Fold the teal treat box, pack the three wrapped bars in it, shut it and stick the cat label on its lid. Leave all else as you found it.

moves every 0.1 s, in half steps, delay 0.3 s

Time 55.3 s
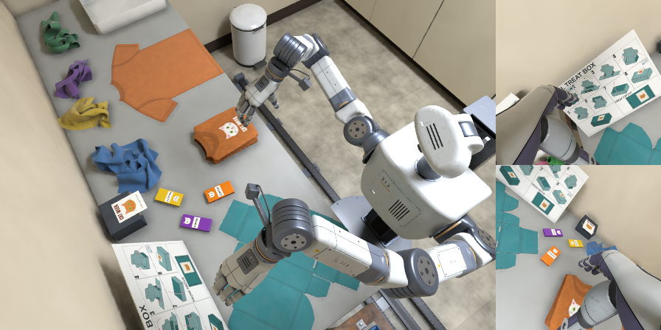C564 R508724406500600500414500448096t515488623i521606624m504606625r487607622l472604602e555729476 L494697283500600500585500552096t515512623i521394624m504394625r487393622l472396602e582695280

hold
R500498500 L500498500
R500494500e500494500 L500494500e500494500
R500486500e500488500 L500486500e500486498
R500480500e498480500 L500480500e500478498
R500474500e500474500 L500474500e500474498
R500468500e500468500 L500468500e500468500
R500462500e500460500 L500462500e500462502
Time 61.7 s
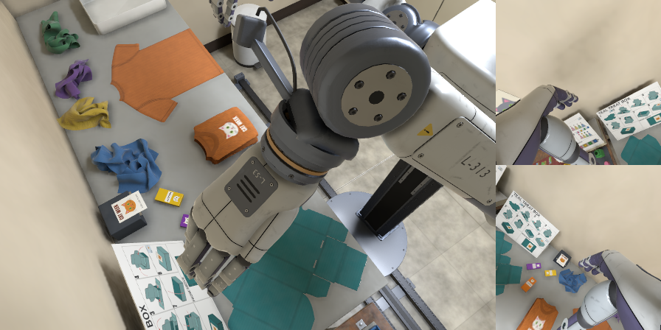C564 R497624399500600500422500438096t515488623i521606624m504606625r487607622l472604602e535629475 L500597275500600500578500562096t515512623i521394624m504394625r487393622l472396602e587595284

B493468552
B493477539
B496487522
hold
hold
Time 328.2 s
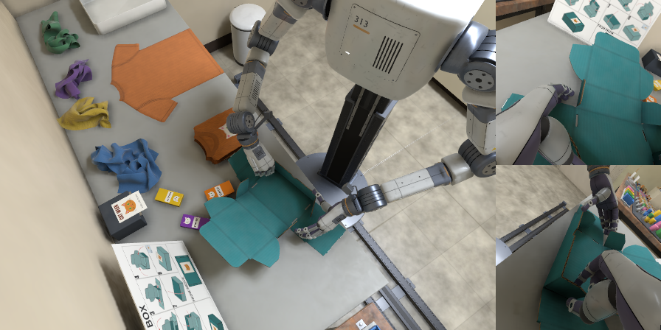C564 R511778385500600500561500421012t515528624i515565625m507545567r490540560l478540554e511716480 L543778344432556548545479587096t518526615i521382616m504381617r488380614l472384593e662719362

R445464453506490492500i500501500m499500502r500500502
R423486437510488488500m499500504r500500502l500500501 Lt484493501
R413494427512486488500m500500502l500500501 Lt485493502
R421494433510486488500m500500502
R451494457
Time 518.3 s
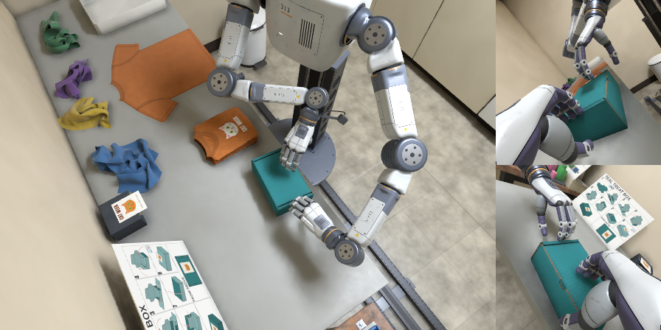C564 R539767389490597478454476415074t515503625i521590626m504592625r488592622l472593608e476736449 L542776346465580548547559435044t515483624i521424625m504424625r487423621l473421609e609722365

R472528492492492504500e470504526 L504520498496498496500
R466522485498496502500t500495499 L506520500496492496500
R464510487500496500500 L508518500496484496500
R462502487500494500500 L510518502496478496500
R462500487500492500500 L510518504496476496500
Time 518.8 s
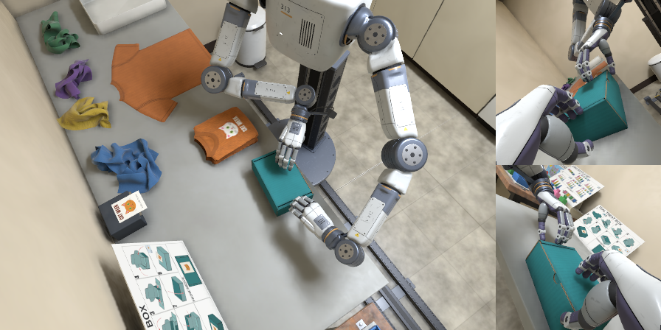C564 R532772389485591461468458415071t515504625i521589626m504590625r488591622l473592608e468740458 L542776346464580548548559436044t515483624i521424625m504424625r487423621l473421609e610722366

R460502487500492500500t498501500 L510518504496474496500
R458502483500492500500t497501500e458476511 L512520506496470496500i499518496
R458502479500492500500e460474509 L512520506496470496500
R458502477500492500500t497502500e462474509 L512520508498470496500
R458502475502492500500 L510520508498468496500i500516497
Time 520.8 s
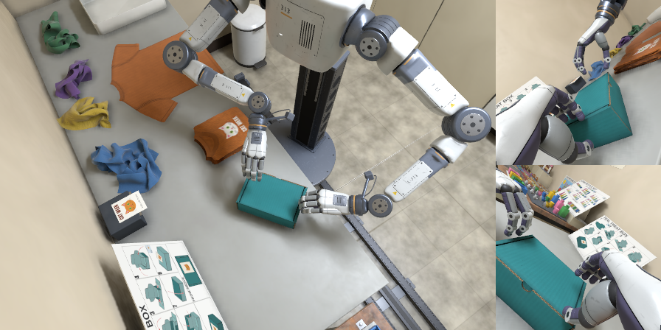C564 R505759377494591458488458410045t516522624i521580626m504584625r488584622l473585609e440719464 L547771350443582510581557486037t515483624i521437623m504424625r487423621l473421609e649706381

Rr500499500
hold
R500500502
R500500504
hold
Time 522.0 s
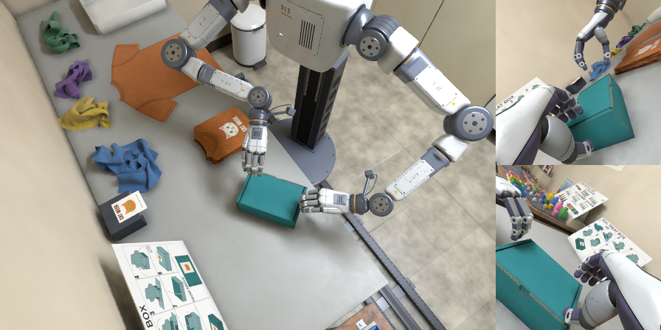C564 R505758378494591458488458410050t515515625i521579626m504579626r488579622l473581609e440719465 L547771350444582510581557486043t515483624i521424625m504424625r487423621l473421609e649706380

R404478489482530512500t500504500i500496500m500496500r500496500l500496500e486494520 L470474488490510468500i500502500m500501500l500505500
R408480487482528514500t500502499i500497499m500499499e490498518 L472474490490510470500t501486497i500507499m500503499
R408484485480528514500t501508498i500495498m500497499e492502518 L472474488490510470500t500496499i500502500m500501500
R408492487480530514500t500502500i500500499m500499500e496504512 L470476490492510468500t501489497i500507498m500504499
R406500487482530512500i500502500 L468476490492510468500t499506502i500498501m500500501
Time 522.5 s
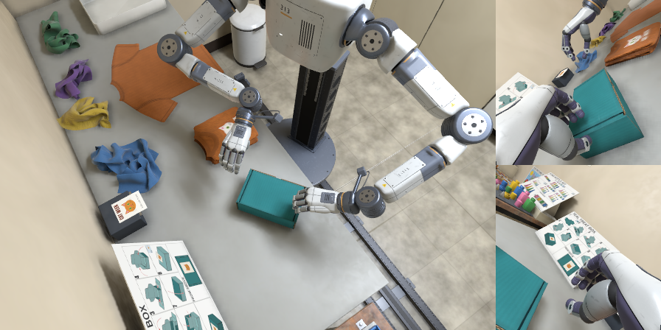C564 R482752375475582449473443422021t515528625i521564626m504564626r488565622l472567609e435718471 L540765347468594507591533475028t515475624i521432625m504431625r487431621l473429609e642702373

R406508487482528512500 L470478490490510468500t499506502i500497501
R406516487482528514500i500501501 L476482490492508474500
R408524487482530514500e512516494 L488490494496504486500
R408530485482530512500e518518486 Lt500501500
R410530485480528512500e522522484
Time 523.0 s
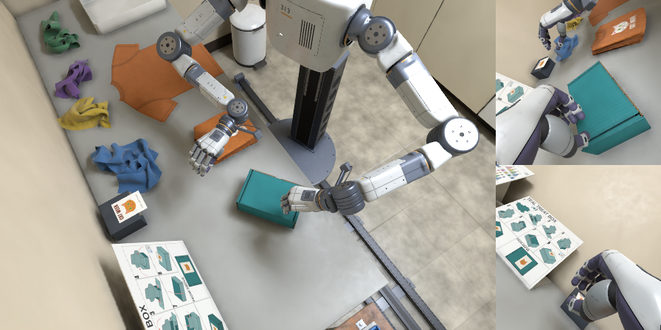C564 R456751371451568445462427443018t515530624i521563625m504563625r488564622l472566609e436721474 L534759344496600501593504464024t515472624i521434626m504433626r487432621l473430609e629703365

R408534485482528514500e528524478
R408536485482528514500e536524469
R424528489484524510500e532518470
R462514495 L500500500
hold
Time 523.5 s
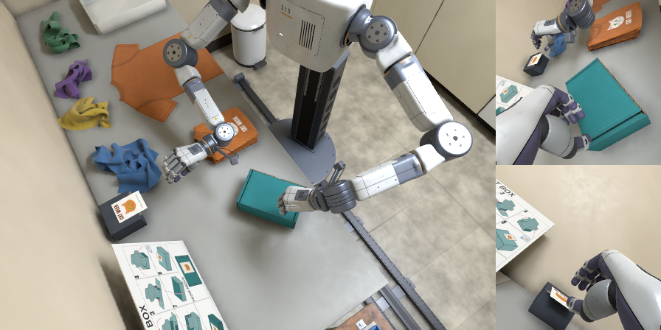C564 R430759367430552451459415467018t515530624i521563626m504563625r488564622l472566609e442726469 L533758343500600500593500463026t515474625i521433626m504433626r487432621l473430609e628703364

hold
hold
hold
hold
R498500498
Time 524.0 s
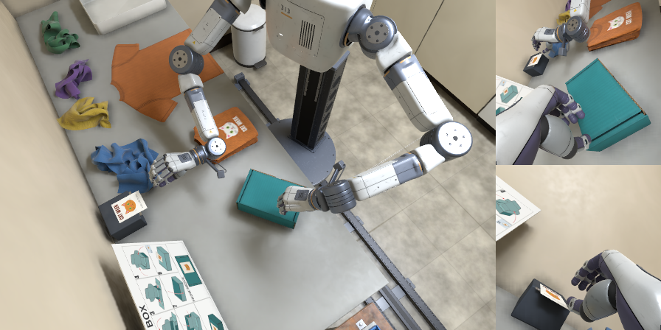C564 R422761366425547454460412475018t515530624i521563626m504563625r488564622l472566609e444728467 L533758343500600500593500463026t515474625i521433626m504433626r487432621l473430609e628703364

R498500498
hold
hold
R470528482504500492500
R441554463508500486500
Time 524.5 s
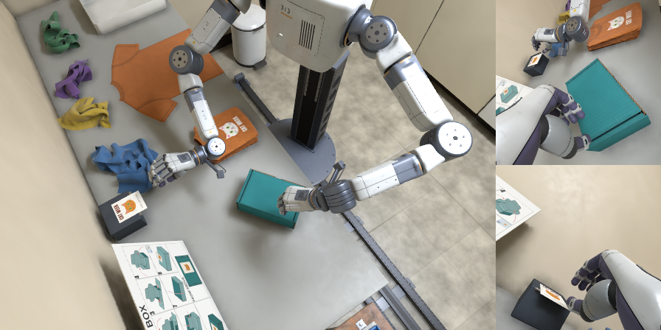C564 R422761365425547454460412475018t515530624i521563626m504563625r488564622l472566609e444727466 L533758343500600500593500463026t515474625i521433626m504433626r487432621l473430609e628703364

R435552461506500492500
R446534467500500500500
R454520473496500508500
R462510477494500512500
R478504488
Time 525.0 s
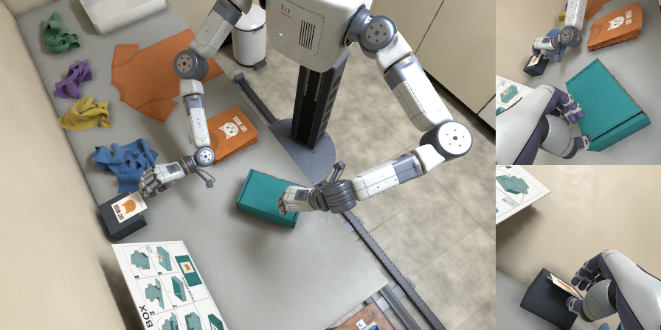C564 R410771358427553456455415472018t515530624i521563626m504563625r488564622l472566609e451729460 L533758343500600500593500463026t515474625i521433626m504433626r487432621l473430609e628703364

R494500496
hold
Rt500505500i500494500m500495500r500494500l500495500
hold
Rt500505500i500493500m500495500r500494500l500494500
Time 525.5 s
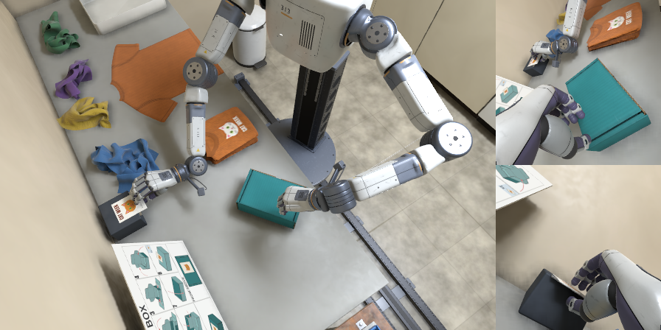C564 R405772355425548454460412475018t515530624i521563626m504563625r488564622l472566609e457729454 L533758343500600500593500463026t515474625i521433626m504433626r487432621l473430609e628703364

Rt500505500i500493500m500495500r500494500l500494500
Rt500505500i500493500m500495500r500494500l500494500
Rt500505500i500499499m500494500r500494499l500494500
Rt500502500i500498499m500499500r500496499l501495500
Rt500507497i499492497m500498498r500495500l501494500
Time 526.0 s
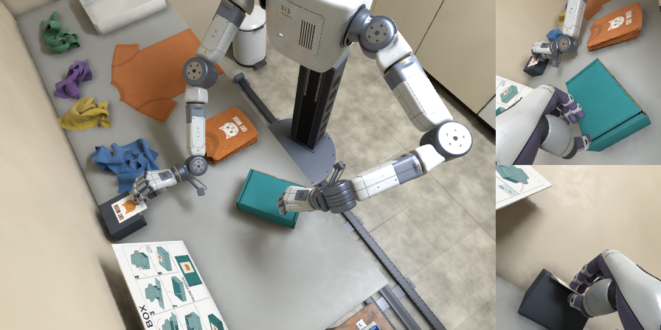C564 R405772355425547454460412475003t515537625i521555627m504556626r488554622l472557609e457729454 L533758343500600500593500463026t515474625i521433626m504433626r487432621l473430609e628703364

Rt501514494i499489496m500496497r500499499
Rt502518493i499487496m500495497r500497499
Rt502516494r501496498
Rt502514495r501496498
Ri499488495
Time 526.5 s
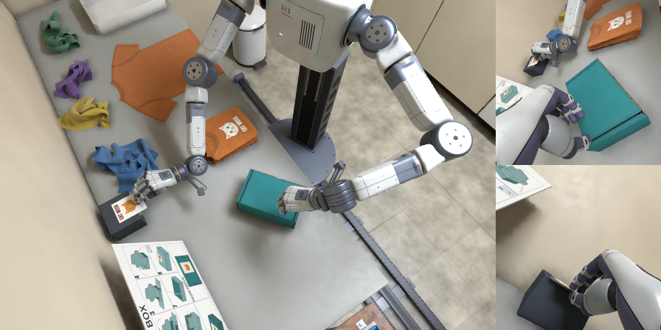C564 R405772355425547454460412475000t515541624i521554626m504554625r487552622l473549610e457729454 L533758343500600500593500463026t515474625i521433626m504433626r487432621l473430609e628703364

hold
R498504498
R496494496
R492484494
R488476492
R484472492
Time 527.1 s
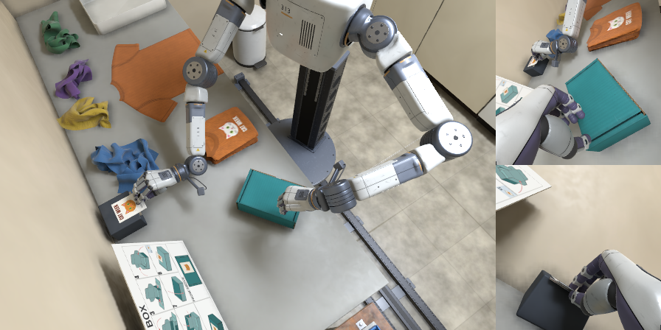C564 R404771355425547454460412475000t515541624i521552626m504553624r488551621l473549609e456729454 L533758344500600500593500463026t515474625i521433626m504433626r487432621l473430609e628703364

R484468490
R490462492t501514495r500501500l500499499e480476502
R496452498
R502442504
R522434514
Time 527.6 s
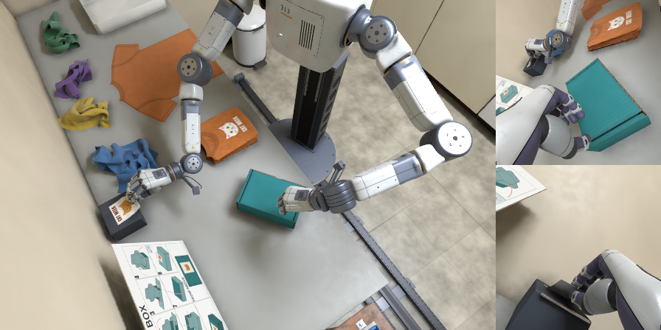C564 R401763352425548454460412475000t515542624i521551626m504553625r488549620l473549609e452725455 L533758343500600500593500463026t515474625i521433626m504433626r487432621l473430609e628703364

R536432523
R528456516
R510484506
hold
hold
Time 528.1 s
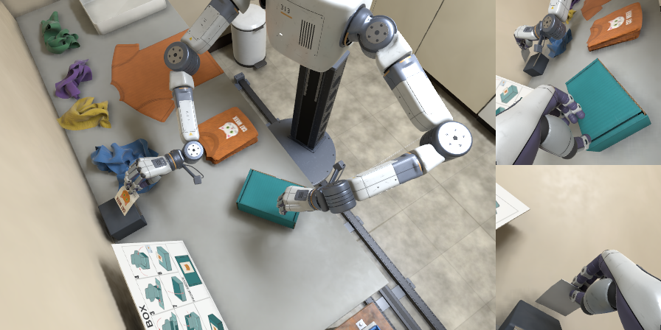C564 R407747356425548454459412475000t515542624i521552626m504554625r488550621l473548609e442719463 L533758344500600500593500463026t515474625i521433626m504433626r487432621l473430609e628703364

R542498503498492500500e494498504
R584494507498484500500e490500514
R600494511500482500500e492504516
R598494511500484502500e498508510
R598494509500482500500e500508506
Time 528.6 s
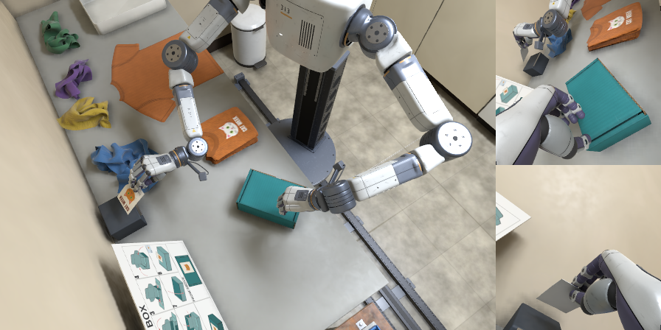C564 R415747357428547450461412473000t515542624i521552626m504554625r488550621l473548609e440719464 L533758343500600500593500463026t515474625i521433626m504433626r487432621l473430609e628703364

R596496507500482500500e502508504
R596496507500482500500e506508498
R600496507500482500500e510510494
R598498509500482500500e514512492
R598502509500484500500e516514490
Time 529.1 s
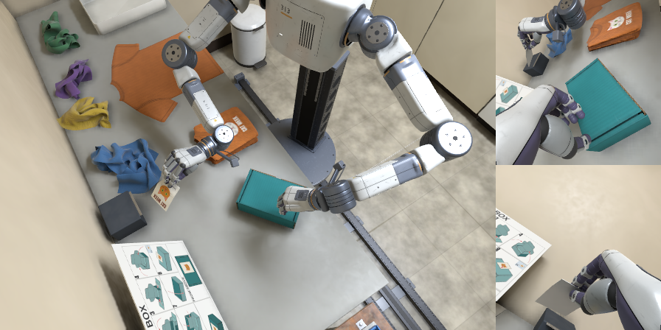C564 R442745359437547439466412467000t515542624i521552626m504554625r488550621l473548609e440721466 L533758343500600500593500463026t515474625i521433626m504433626r487432621l473430609e628703364

R598504507500484500500e520516486
R596508507500482500500e522516486
R598510509500482500500e524516486
R598514509500482500500e528518482
R596516507500482500500e532520482
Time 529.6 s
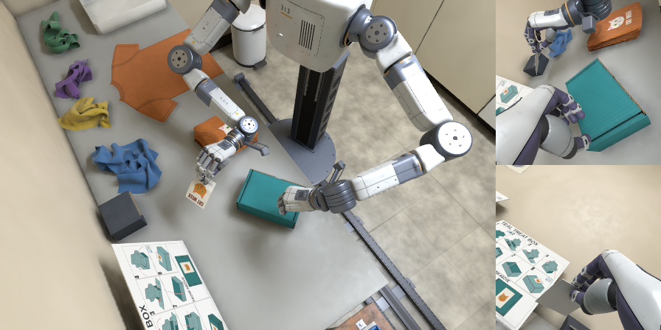C564 R469746361447547429472412462000t515542624i521552626m504554625r488550621l473548609e445725463 L533758343500600500593500463026t515474625i521433626m504433626r487432621l473430609e628703364

R596516507500482500500e534520483
R596516507500484500500e536518481
R596518509500484500500e540520481
R596516507500482500500e540518481
R590516507500482498500e538516483
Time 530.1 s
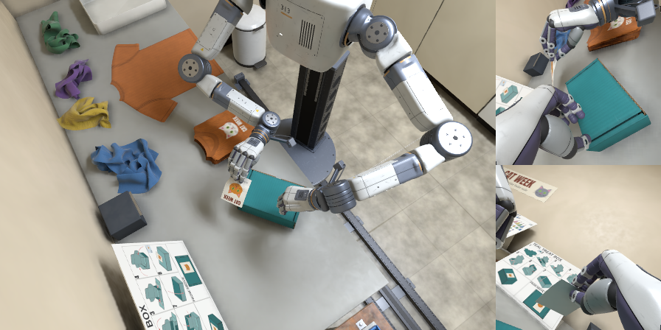C564 R496750363459547422479412458000t515542624i521552626m504554625r488550621l473548609e454730458 L533758343500600500593500463026t515474625i521433626m504433626r487432621l473430609e628703364

R556508505
hold
hold
hold
hold
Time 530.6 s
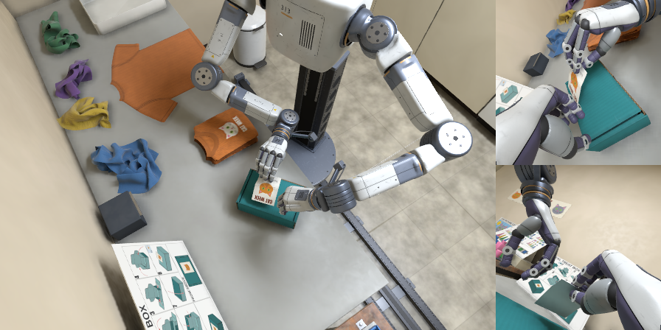C564 R514753365468547418483412456000t515542624i521552626m504554625r488550621l473548609e462734454 L533758343500600500593500463026t515474625i521433626m504433626r487432621l473430609e628703364

R500518498
R500532496 L496502502
R500532496 L470510512
R500522500 L442518521
R502520506 L432522523
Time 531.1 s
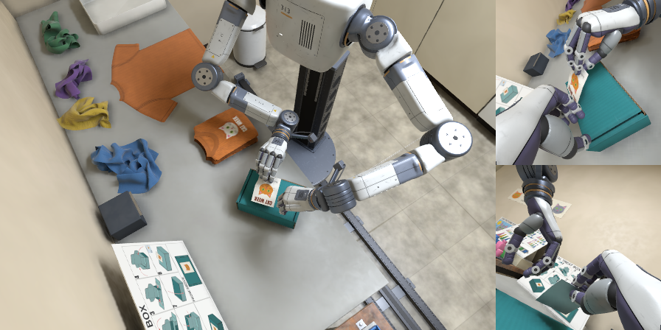C564 R514756364468547418483412456000t515542624i521552626m504554625r488550621l473548609e463735455 L533758344500600500593500463026t515474625i521433626m504433626r487432621l473430609e628703364

R504524512 L438522521
R506526514e506506504 L444522521
R506526512 L450522521
R504524508 L454522519
R504526506 L458522517
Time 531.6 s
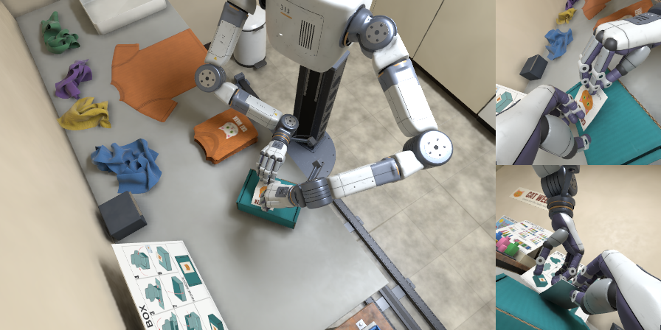C564 R515763366468547418482412456000t515542624i521552626m504554625r488550621l473548609e465738457 L517764349500600500593500463026t515474625i521433626m504433626r487432621l473430609e616709361

R502514504 L474522510
L492526504
R500500500 L502524500
L502520502
L502518500
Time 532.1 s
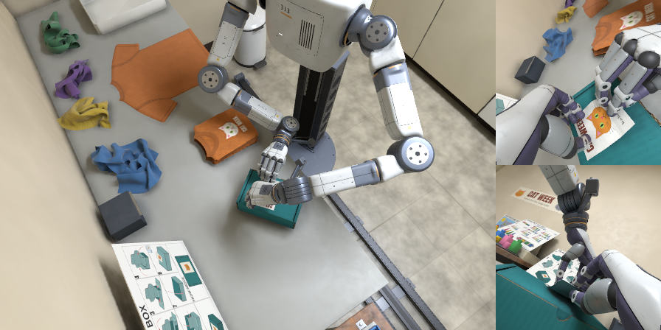C564 R515767368468547418482412456000t515542624i521552626m504554625r488550621l473548609e467739458 L508770352500600500593500463026t515474625i521433626m504433626r487432621l473430609e608713361

Rt501510496i499491497
R500498498t500503499i500497499m500499500
Rt500499500i500501500m500501500r500501500l500501500
R498496496t500497500i500505501m500503500r500504500l500504500
R498496496t500495500i500508501m500505500r500506500l500505500
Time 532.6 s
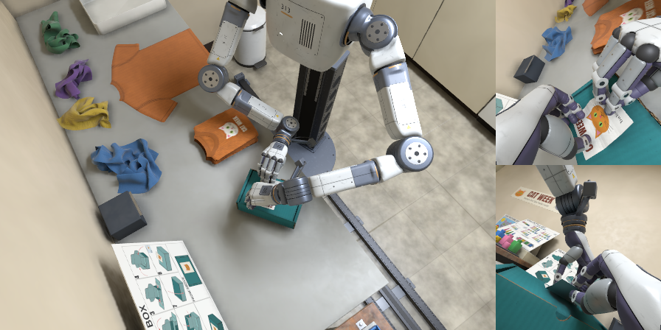C564 R515767368468547418483412456000t515541624i522552626m504554625r488550621l473548609e467739458 L508770353500600500593500464026t515474624i521433626m504433625r487432621l473430609e608714361

R498496496t500492500i500511500m500506500r500509501l499511501 Li500499500
R498496496t500491500i500506499r500508501l499511501
Rt500493500i499502499l500508500 Lm499498501
Rt500495500l500505500 Lt500499500
Rm500501500
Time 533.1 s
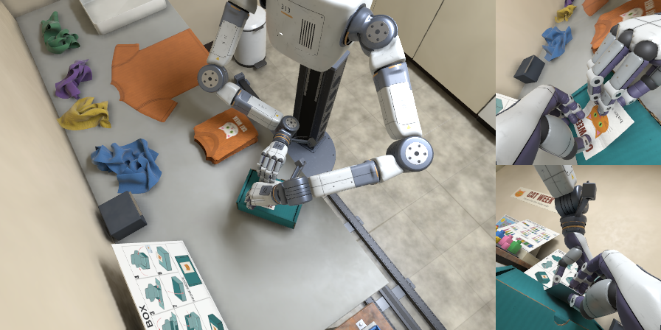C564 R515766367468547418483412456014t515532624i522562626m504560625r488559621l472559609e466739457 L508770353500600500593500464026t515474624i521433625m504433625r487432621l473430609e608714361

Rt501500500l500501500 Lt501499500
hold
R500502500t501502500 Li499499500
R504502510t500502500
R508500520t500503500 Lt501498500
